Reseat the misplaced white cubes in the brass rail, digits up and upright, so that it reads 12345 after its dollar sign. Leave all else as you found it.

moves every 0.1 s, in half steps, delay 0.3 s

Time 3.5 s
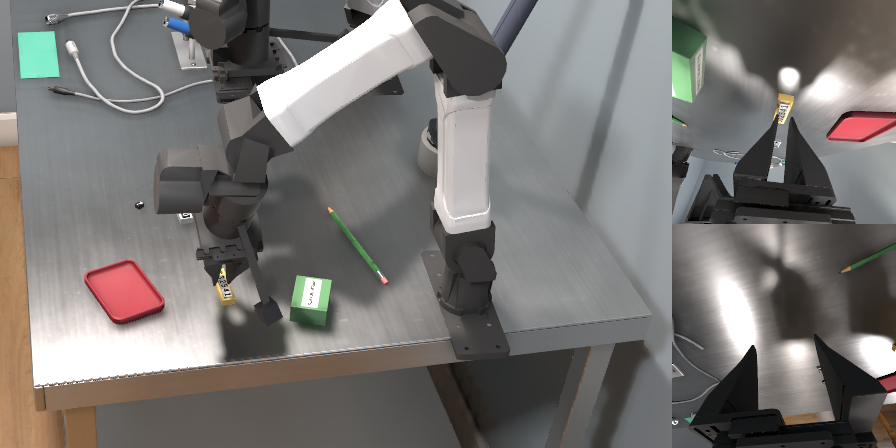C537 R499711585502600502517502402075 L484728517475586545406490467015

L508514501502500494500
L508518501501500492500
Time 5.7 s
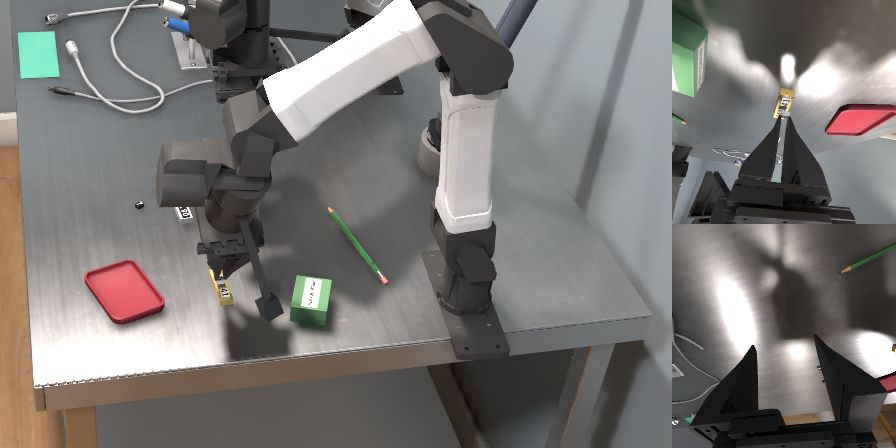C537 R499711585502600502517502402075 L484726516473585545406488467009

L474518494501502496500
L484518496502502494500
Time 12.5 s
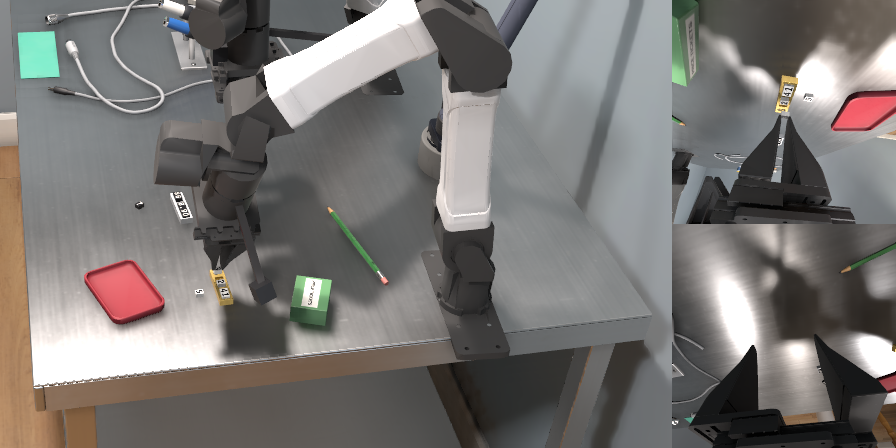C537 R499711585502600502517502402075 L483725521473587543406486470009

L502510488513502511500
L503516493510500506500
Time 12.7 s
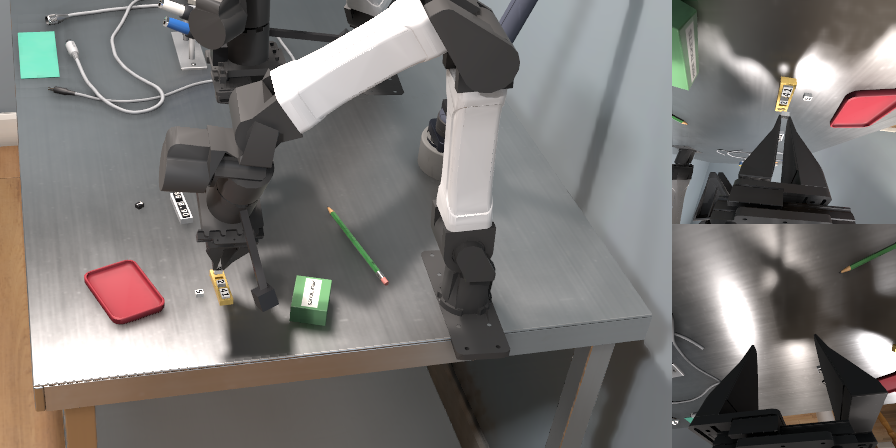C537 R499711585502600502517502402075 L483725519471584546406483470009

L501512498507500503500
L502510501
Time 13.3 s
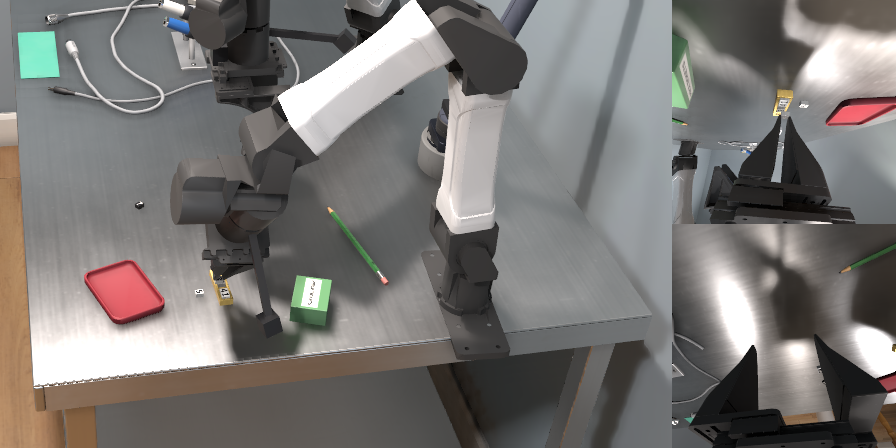C537 R499711585502600502517502402075 L484726517465577553407479469009

L507506492501496496500
L507508492
L508512497502498494500
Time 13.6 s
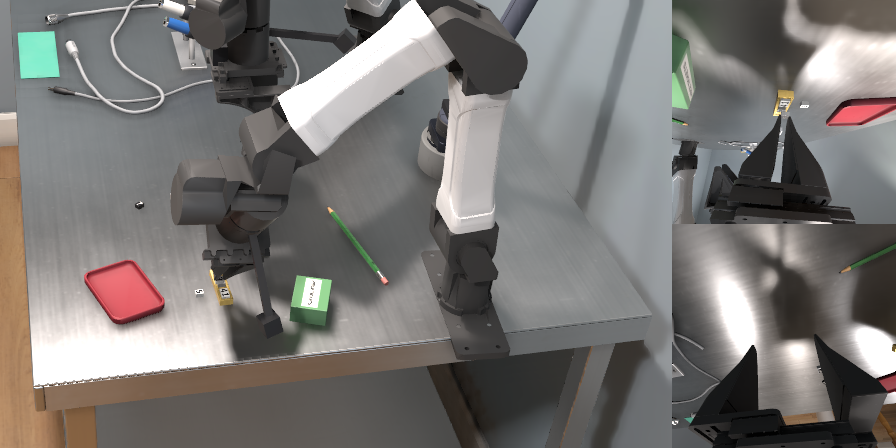C537 R499711585502600502517502402075 L484726517465577553407479469009

L506514500
L506514500503500493500
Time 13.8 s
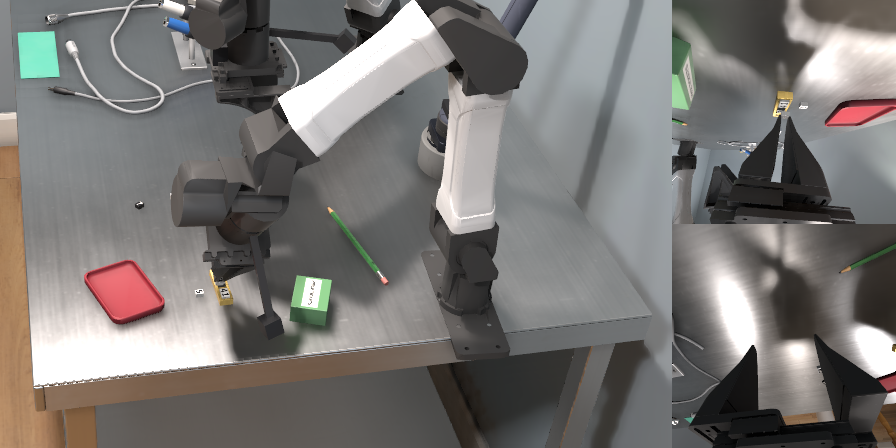C537 R499711585502600502517502402075 L484726516465578552407480468009

L507510498502498494500
L506508496
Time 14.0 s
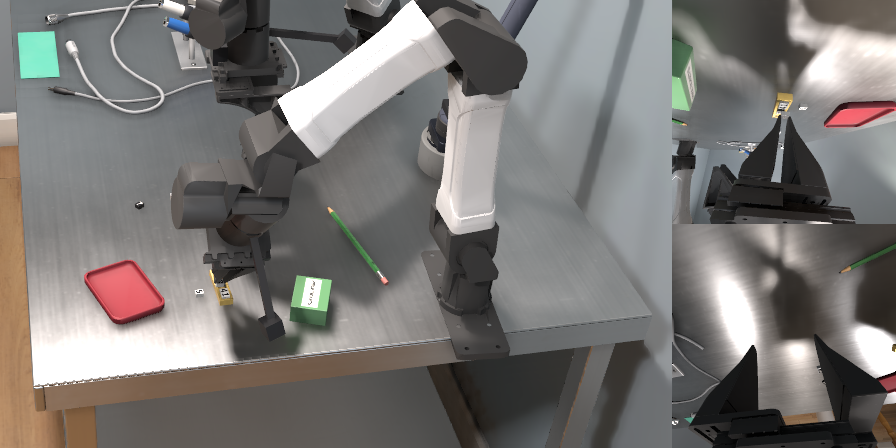C537 R499711585502600502517502402075 L484727516465578553407480468009

L503508497501498496500
L504510500
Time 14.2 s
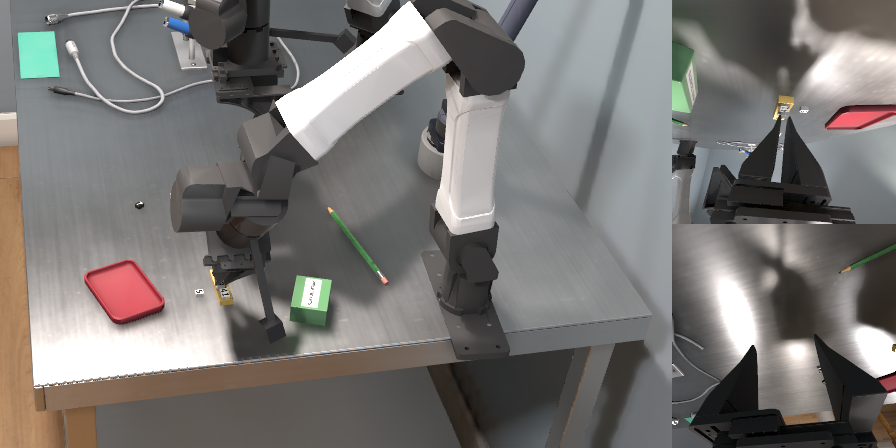C537 R499711585502600502517502402075 L485728516466578553407482467009

L504506500501500496500
L502502501501500498500
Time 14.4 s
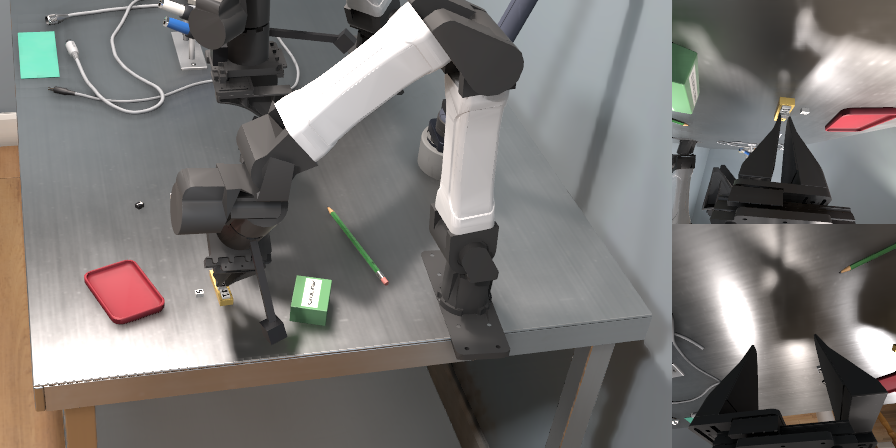C537 R499711585502600502517502402075 L485728515466578553407482467009

L502502501
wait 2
L506500502500502500500
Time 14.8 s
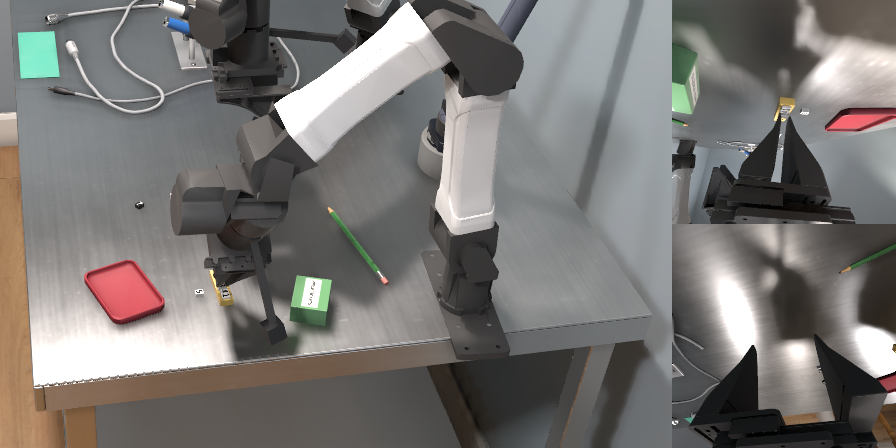C537 R499711585502600502517502402075 L485728515466578553407482467009

L508498501500504500500
L508498501
hold
L506506502501502496500
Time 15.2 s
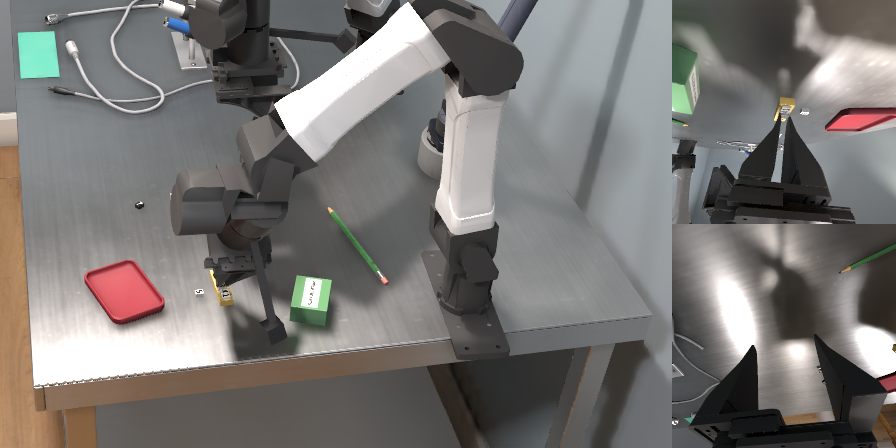C537 R499711585502600502517502402075 L485728515466578553407482468009

L507514503502502494500
L507516503503500493500
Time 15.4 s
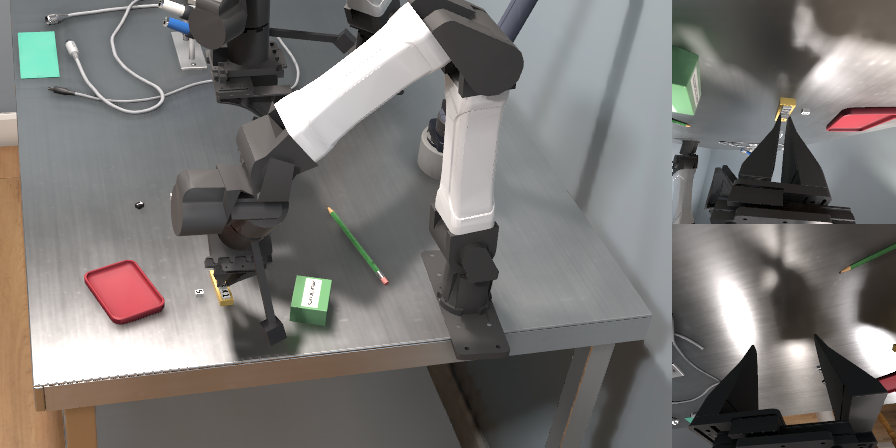C537 R499711585502600502517502402075 L485728515467578553407482469009

hold
L504506500501500496500
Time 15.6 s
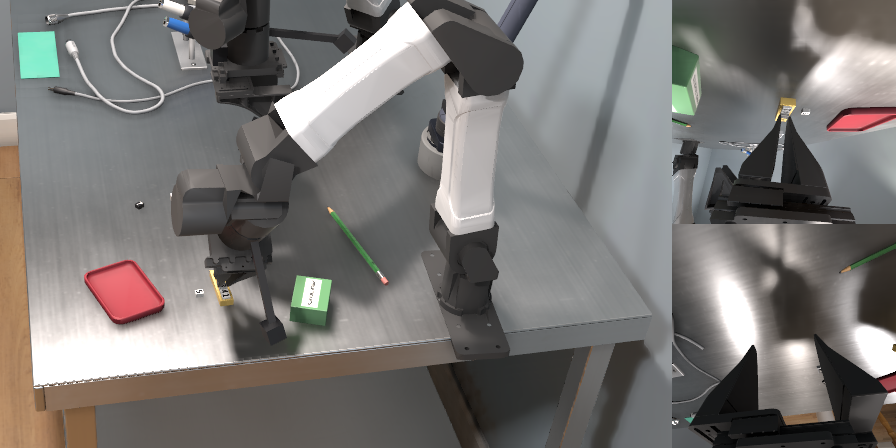C537 R499711585502600502517502402075 L485728516467578553407482469009

L503500499501500498500
hold
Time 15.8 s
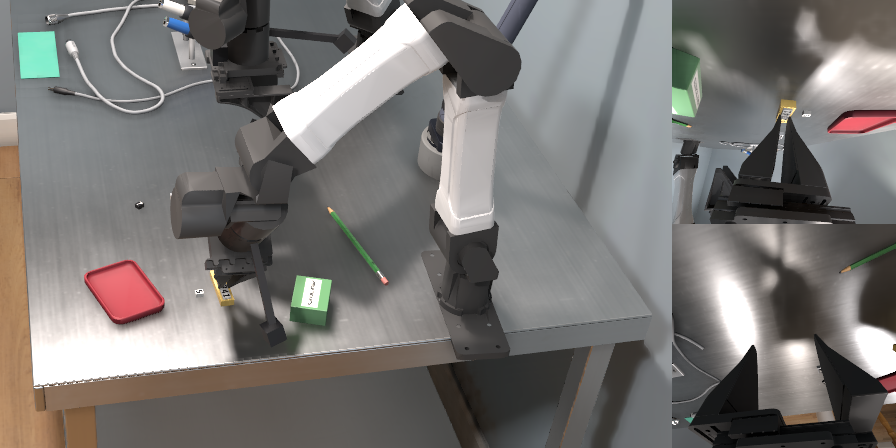C537 R499711585502600502517502402075 L486729516468578554406483469009

hold
L502500501500500500510
L501500498500500500506
hold
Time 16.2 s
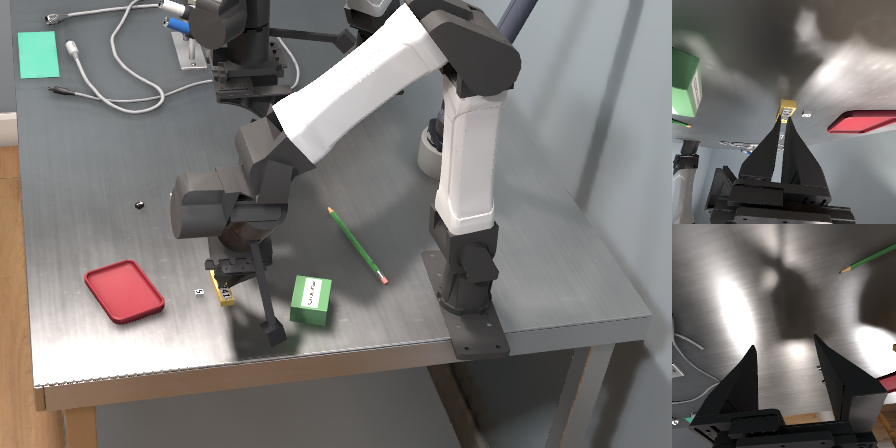C537 R499711585502600502517502402075 L486729516468578553407483469009

hold
hold
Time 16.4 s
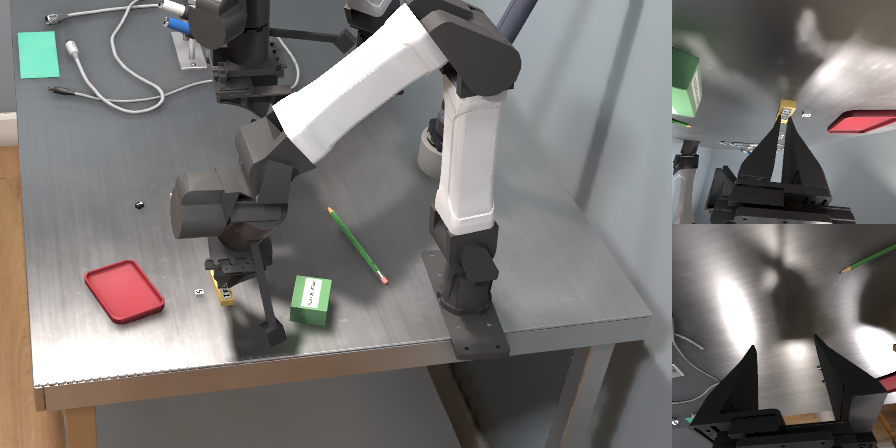C537 R499711585502600502517502402075 L485729516468578553407483469019

hold
L500490500499500502500
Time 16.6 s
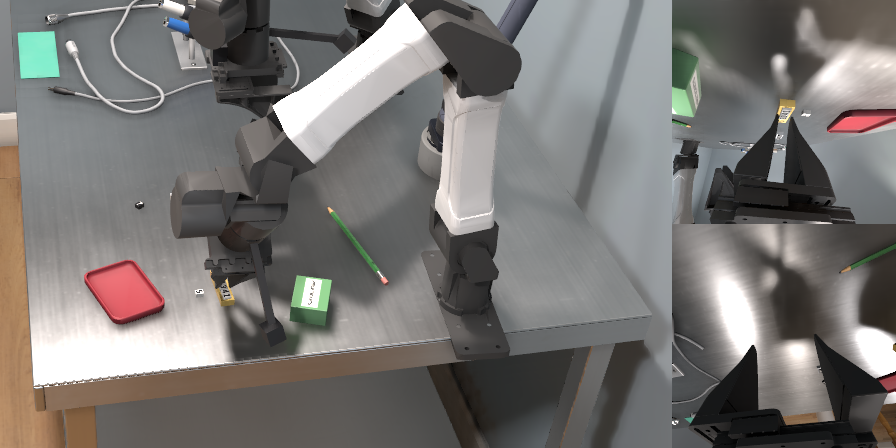C537 R499711585502600502517502402075 L485729515468578553407482469015

L501482498497500503500
L501484492491498496500
L500492483484496487500
L499498480481496482500
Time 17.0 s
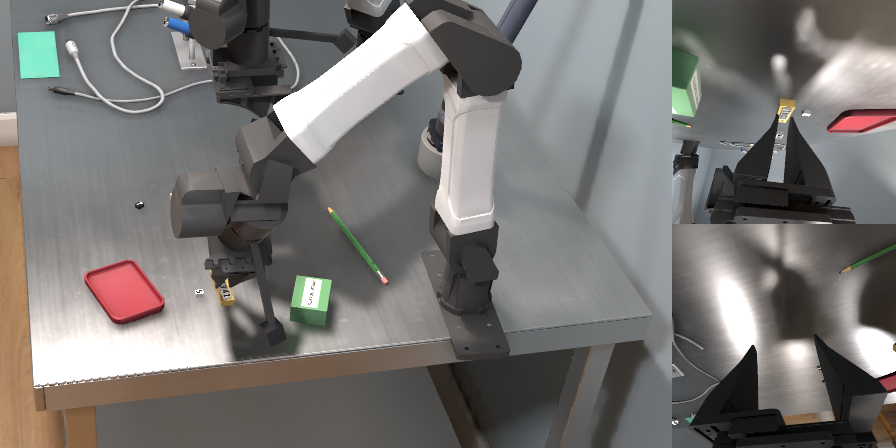C537 R499711585502600502517502402075 L485728516468578553407482469015

L498502484483498483500
L502508490489498485500
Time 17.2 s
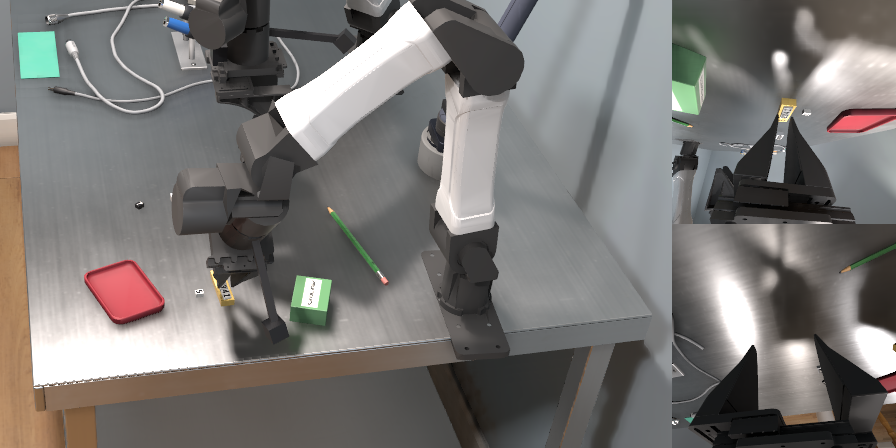C537 R499711585502600502517502402075 L486728515469580551406484469015

L503508493492498486500
hold
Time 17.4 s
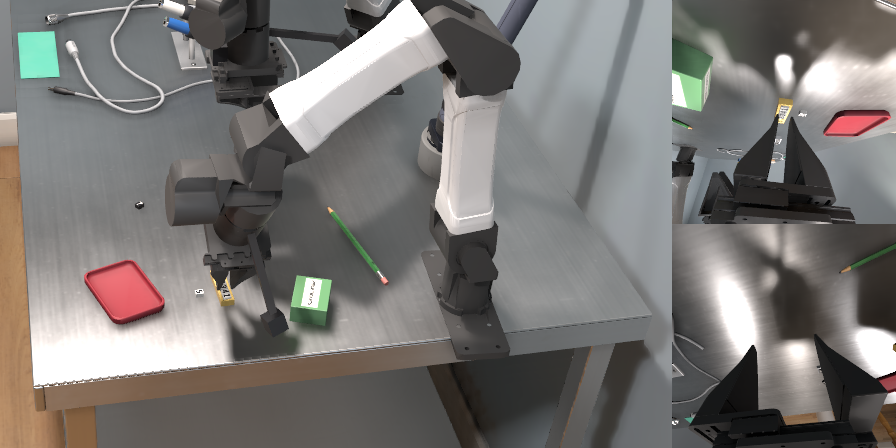C537 R499711585502600502517502402075 L486727513472585546406486469015

L501502498
hold
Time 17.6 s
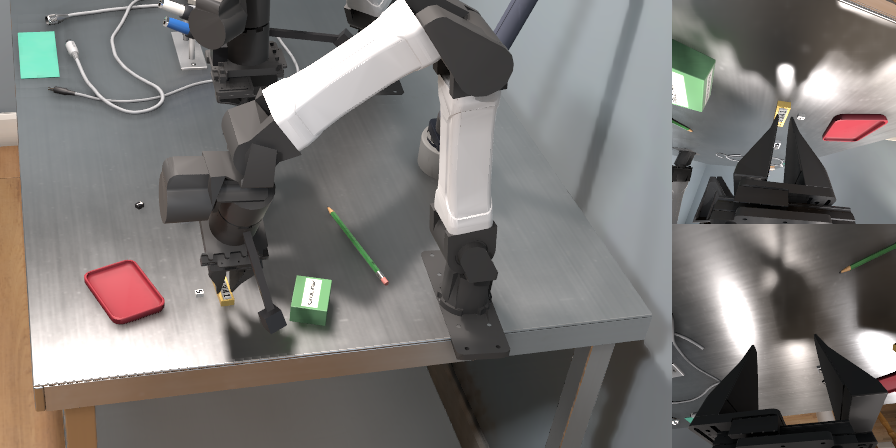C537 R499711585502600502517502402075 L486728512475587543406489469015

hold
hold
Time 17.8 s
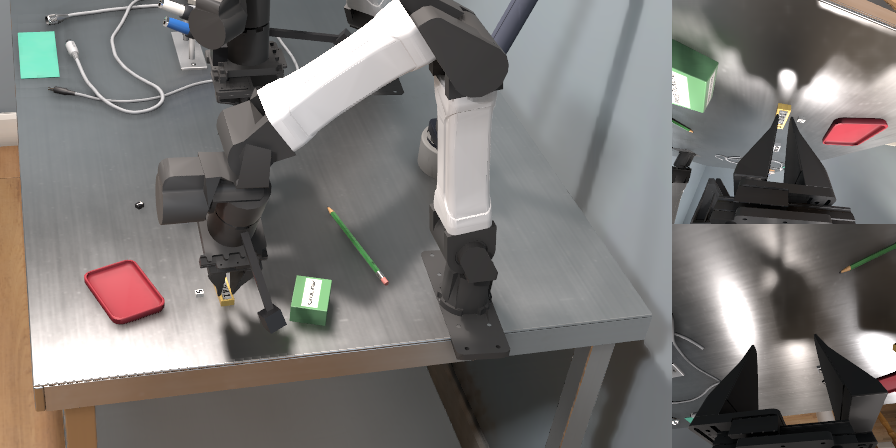C537 R499711585502600502517502402075 L486728512477588542406490469015

L500504504499502497500
L502508507
L502508507501502496500
L501510503
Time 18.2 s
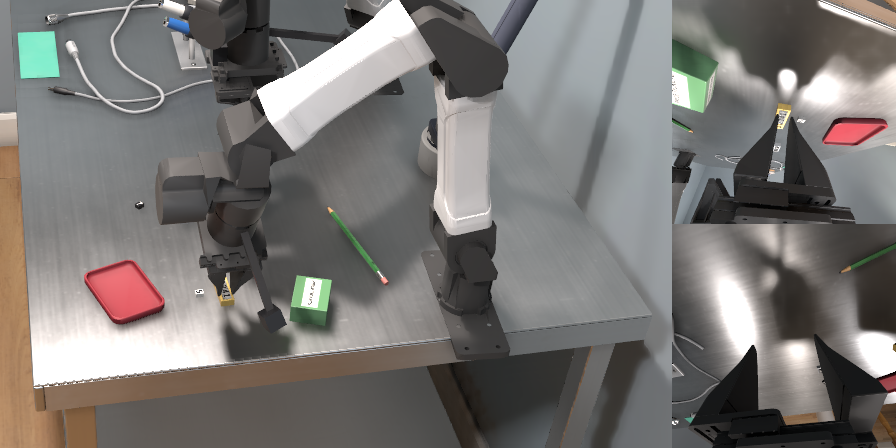C537 R499711585502600502517502402075 L486728512477588542406490469015

L504514501502500494500
L503512503502502494500
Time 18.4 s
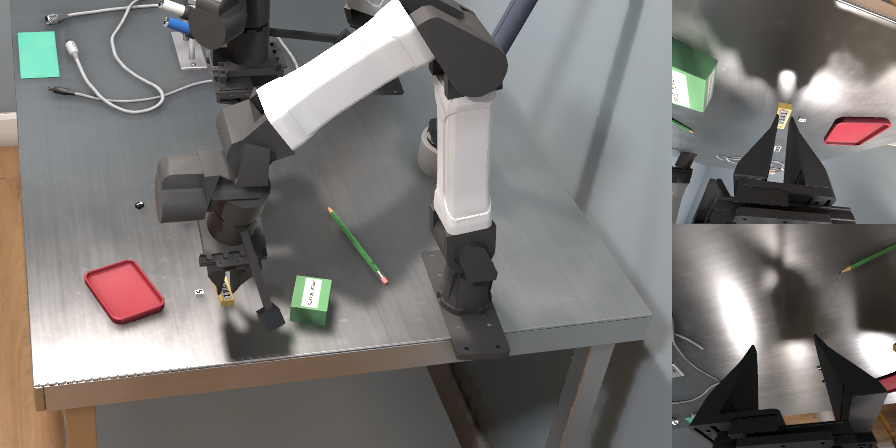C537 R499711585502600502517502402075 L486729513478588542405490470015

L501510503
hold
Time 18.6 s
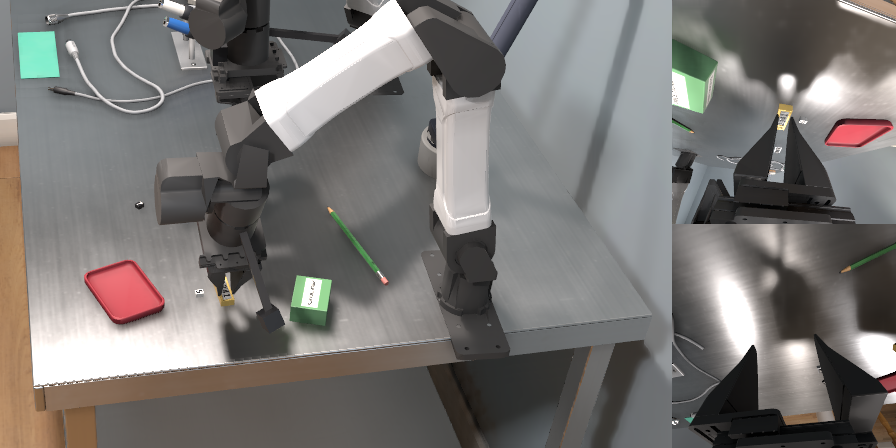C537 R499711585502600502517502402075 L486729513478588542405491469015

hold
hold
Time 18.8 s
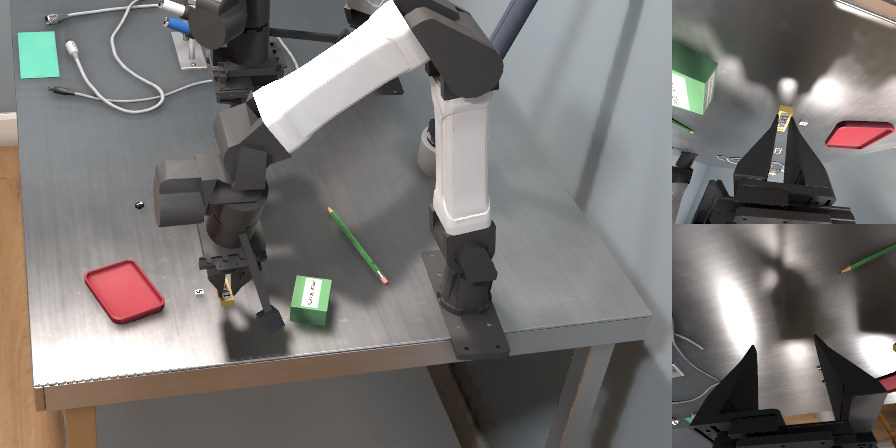C537 R499711585502600502517502402075 L486730513479588542405492470015

L501508503
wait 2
L500504500501500498485
L500502500500500500500
L499502502
hold
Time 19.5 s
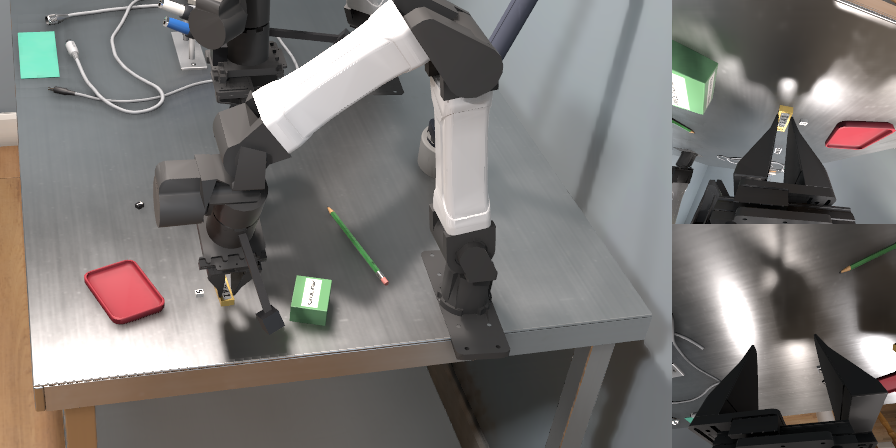C537 R499711585502600502517502402075 L486730513479588542405492470015

L500502500
hold
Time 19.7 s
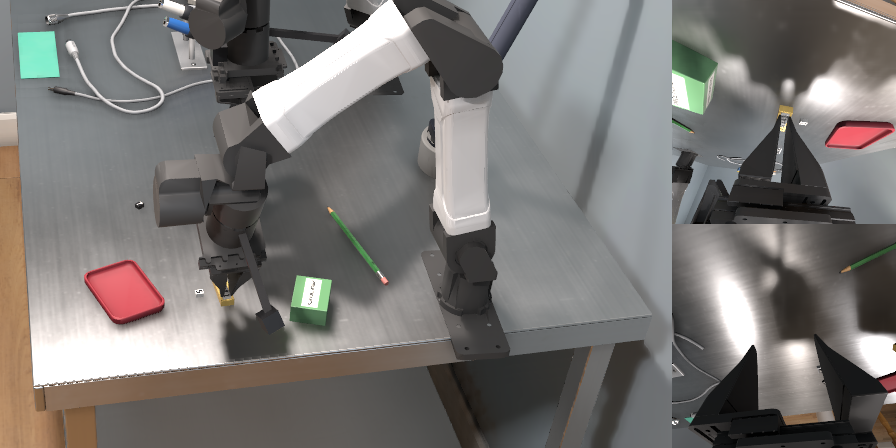C537 R499711585502600502517502402075 L486730513479588542405492470009

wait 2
L500486500499500504500
L500472500499500508500
L498468506500500511500
L494472515502500511500
L492484525506500513500
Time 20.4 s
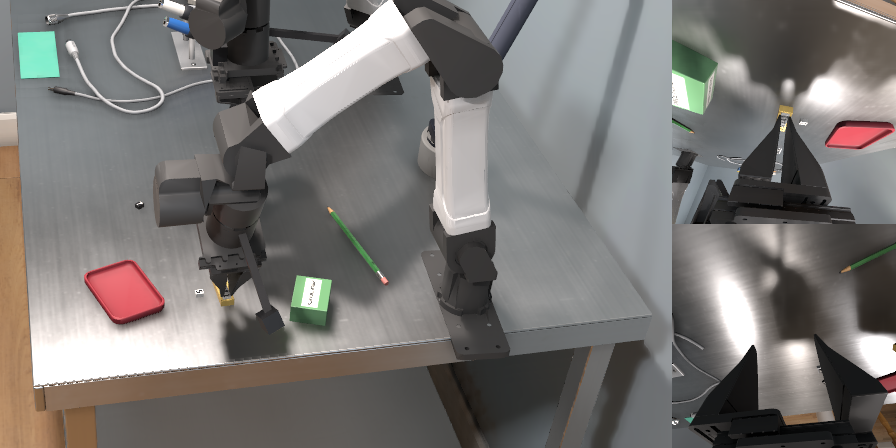C537 R499711585502600502517502402075 L486729513479588542405492470009

L491492535508500514500
L489498539510500513500
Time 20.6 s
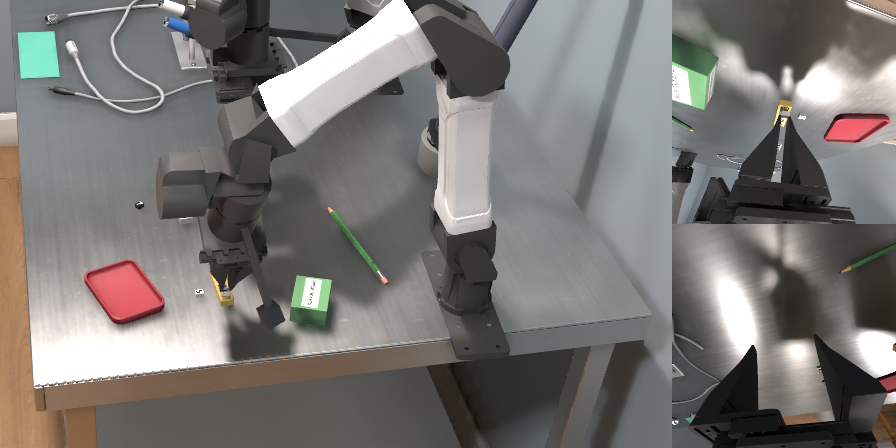C537 R499711585502600502517502402075 L486726513476588542405489470009

L489500539511500511500
L492502531
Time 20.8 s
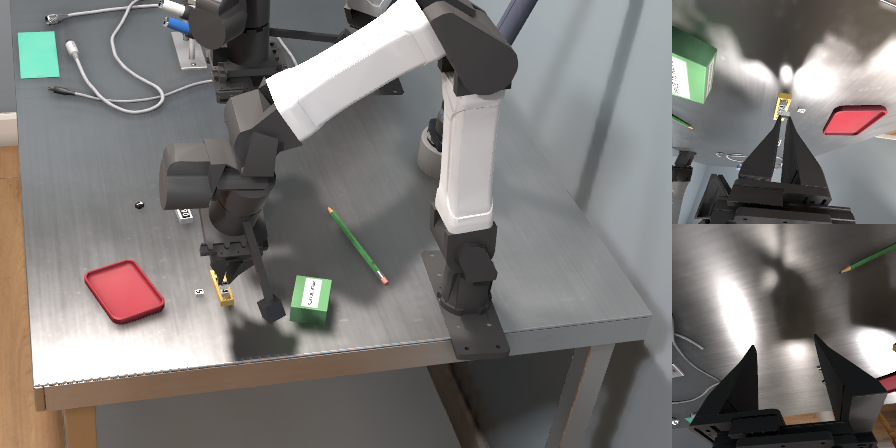C537 R499711585502600502517502402075 L485725514473586543406486469009

L497502525507500505500
hold
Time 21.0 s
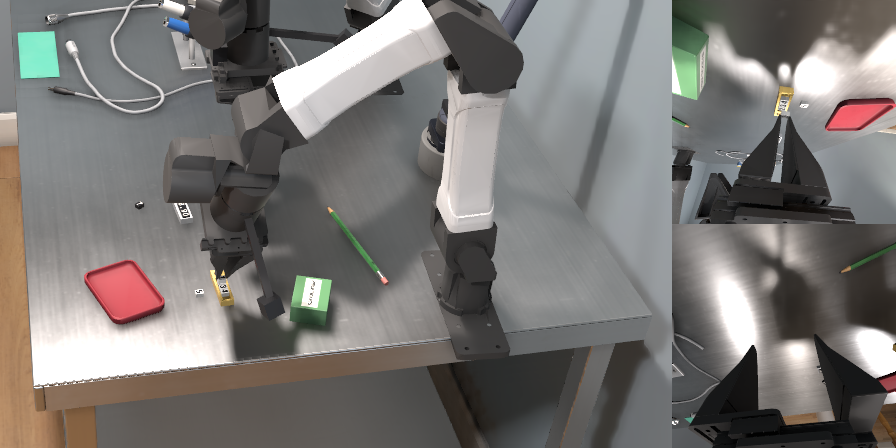C537 R499711585502600502517502402075 L484725518470584545406483469009

L499498508503500503500
hold
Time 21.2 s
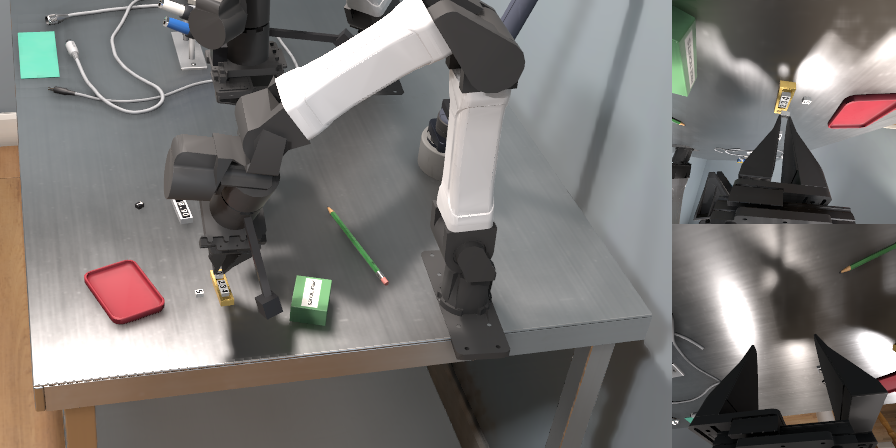C537 R499711585502600502517502402075 L483725520468583547407482469009

hold
hold
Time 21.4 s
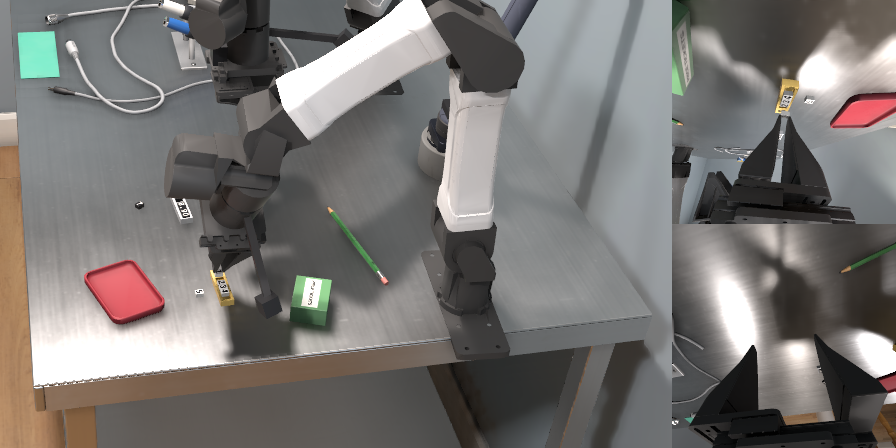C537 R499711585502600502517502402075 L483726521468582548407482468009

L503504503501500498500
L504512500501500496500
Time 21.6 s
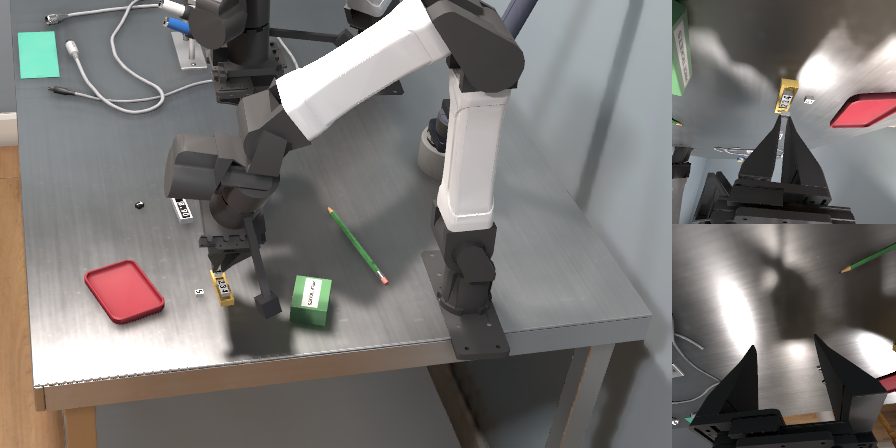C537 R499711585502600502517502402075 L483726521468582548407482469009

L504514500502500494500
L504516501
L503512497502498494500
L504508491501496496500
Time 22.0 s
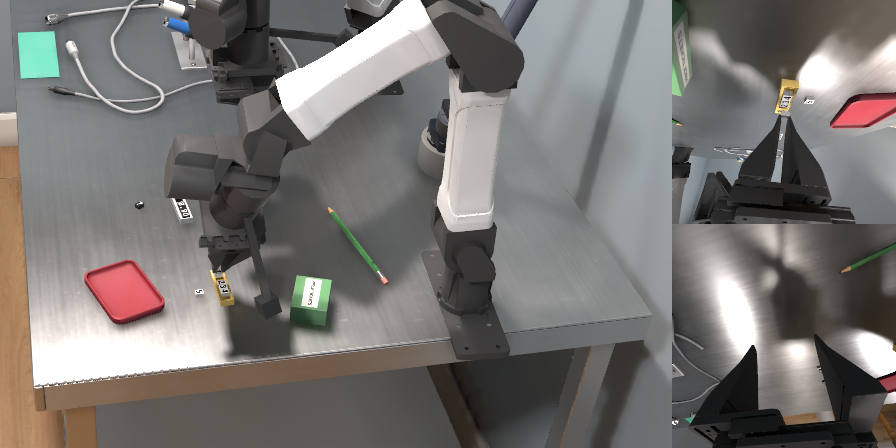C537 R499711585502600502517502402075 L483726521468582548407482468009

L503508493
L501510496501498496500
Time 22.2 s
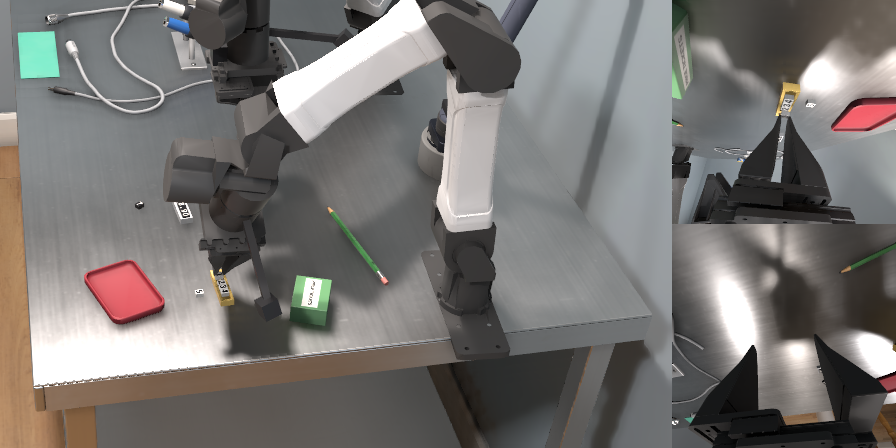C537 R499711585502600502517502402075 L483728521469582548407484468009

L502508501501500496500
L501504503501500498500
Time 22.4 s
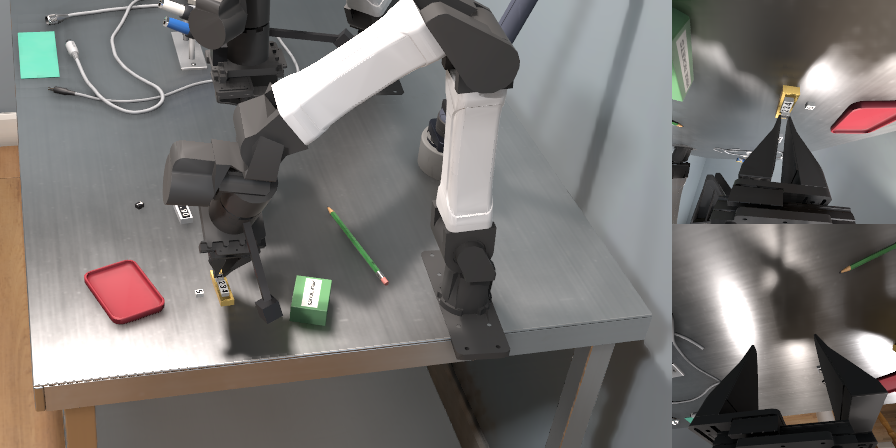C537 R499711585502600502517502402075 L484728520469582547407484467009

L502502501
hold
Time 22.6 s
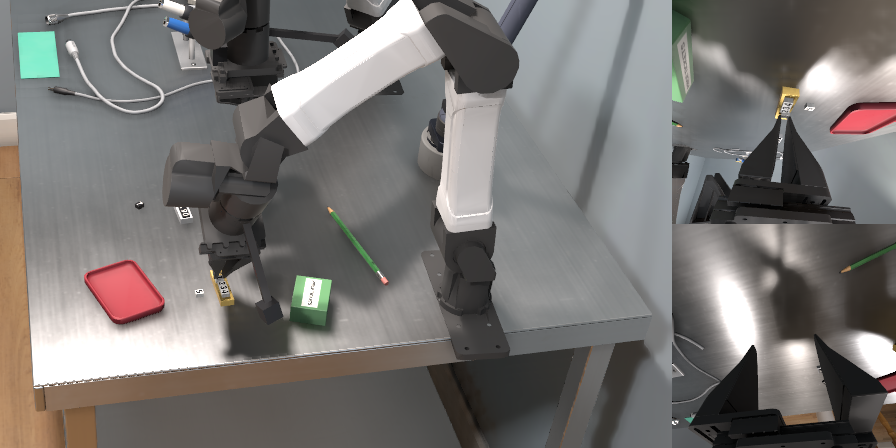C537 R499711585502600502517502402075 L484728520469582548407484467009

hold
L504500506500504500500
L509498510498508499500
L508496507
L508498507
L505504504501504498500
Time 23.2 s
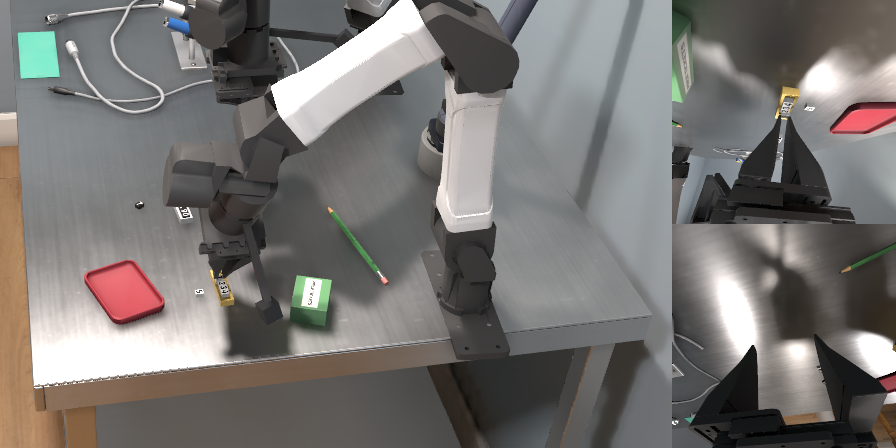C537 R499711585502600502517502402075 L484728520470582548407484468009

L506512502500502496500
L507514503500502494500
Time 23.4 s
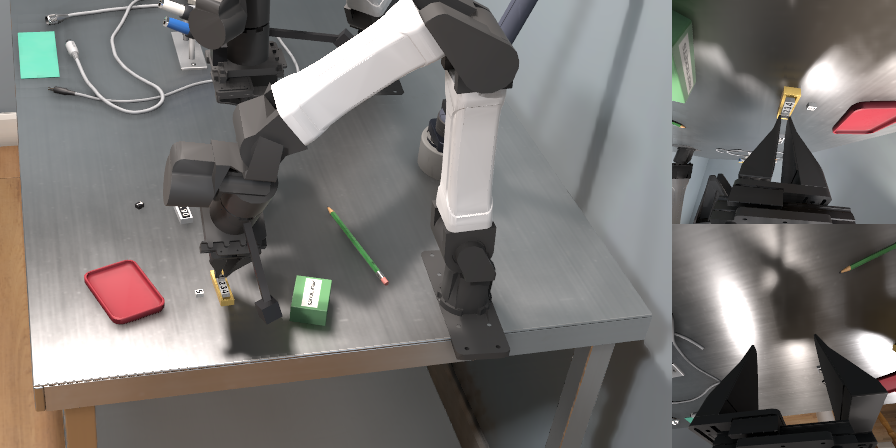C537 R499711585502600502517502402075 L484728521471583548406484470009

L506514500
L504506500501500496500
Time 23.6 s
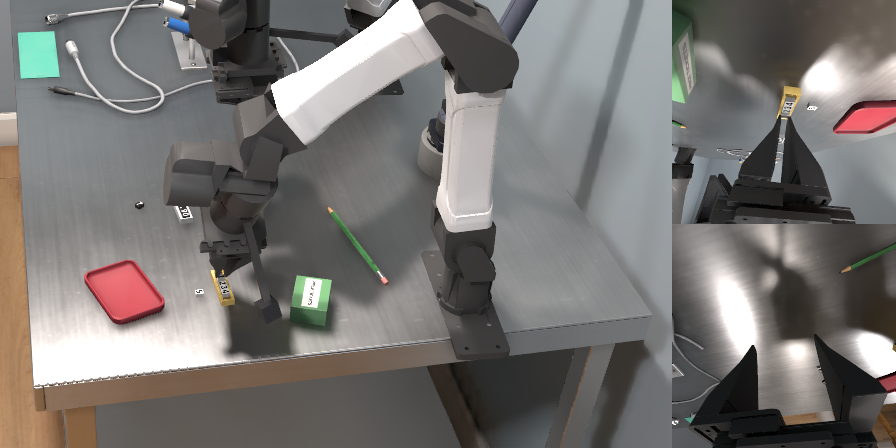C537 R499711585502600502517502402075 L484728521471583548406484470009

L503500499501500498500
hold
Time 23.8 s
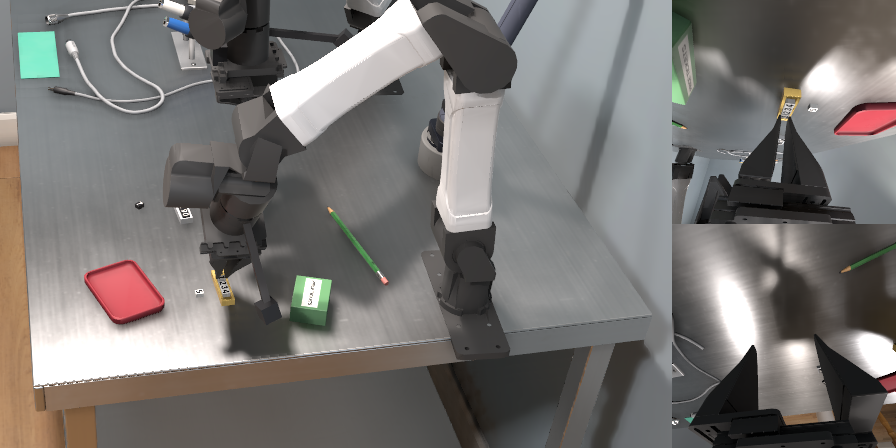C537 R499711585502600502517502402075 L484729521472583548406485470009

L502500501
hold
hold
L500500500500500500510
L500500500500500500506
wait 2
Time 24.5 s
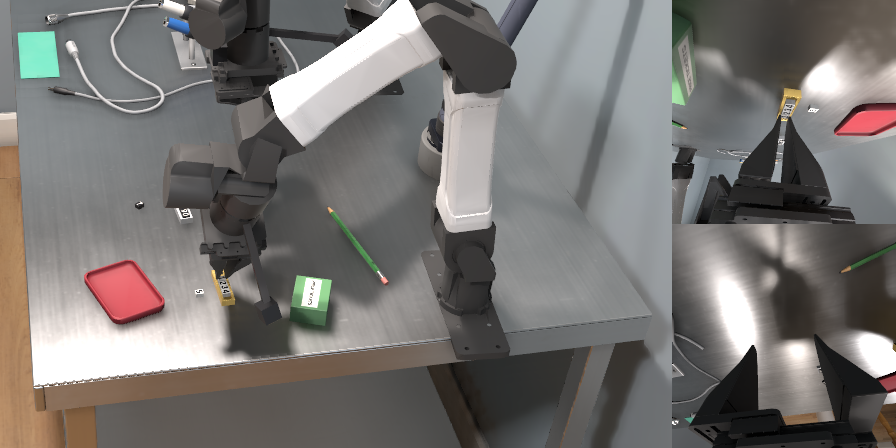C537 R499711585502600502517502402075 L484729521471583548406485470009

hold
hold
